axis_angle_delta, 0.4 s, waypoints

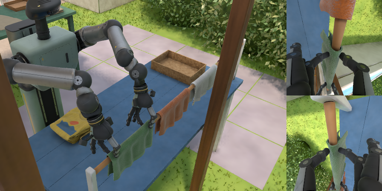R 748 -239 1093, 38 7 -92, -93 1 -38, 21, tips 0 -21 144, 23 88 140, 0 18 145, -23 88 140. L 752 -25 1089, 37 -20 -91, 93 5 37, 24, tips 0 22 144, 23 -90 139, 0 -20 146, -23 -88 140. Base. Camera 1249 -725 1908, -47 64 -61, 79 61 3

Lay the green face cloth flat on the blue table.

right position: -0.1 -0.1 0.2; gripper: 0.4; thumb: 0.0 0.7 -0.2; index: 0.0 -1.0 0.5; middle: 0.0 -0.9 -0.3; ring: 0.0 -0.5 0.3
left position: -0.1 0.0 0.3; rotation: 0.40 0.89 0.20 0.1; gripper: 0.9; thumb: 0.0 -0.7 -0.2; index: 0.0 0.2 0.2; middle: 0.0 1.2 -0.4; ring: 0.0 0.7 0.4
base: 0.0 0.0 0.0
